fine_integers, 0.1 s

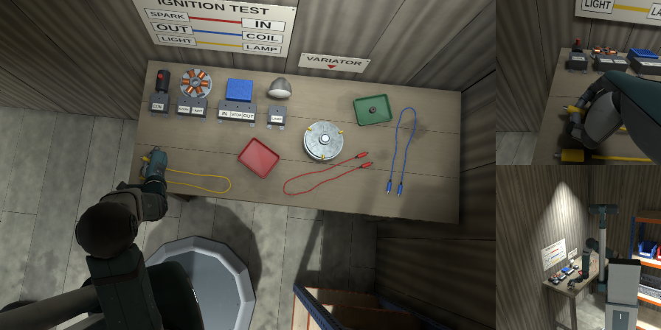R 77 522 14, -42 38 -83, 67 74 0, 1, tips 18 34 107, 19 55 109, 6 44 66. Base. Camera 330 216 1222, 4 17 -98, 97 -25 -1
7651,52153,1412,-9291,-23947,-2897,62,1803,3379,10700,1850,5497,10917,638,4386,6613,0,0,0

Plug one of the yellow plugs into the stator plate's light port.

7649,52215,1516,-9274,-23940,-2883,0,1903,4379,10000,2150,3997,9917,638,4386,6313,0,0,-2
